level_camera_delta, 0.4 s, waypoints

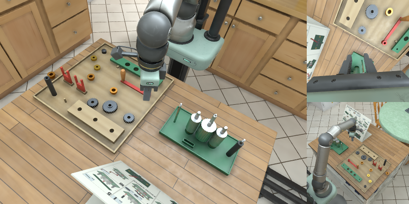R 31 498 396, 0 100 0, -3 0 100, 31. Base. Camera 718, 8 81 58, 99 -10 0

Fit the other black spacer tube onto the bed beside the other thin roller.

R359499547500500500500 B500500500
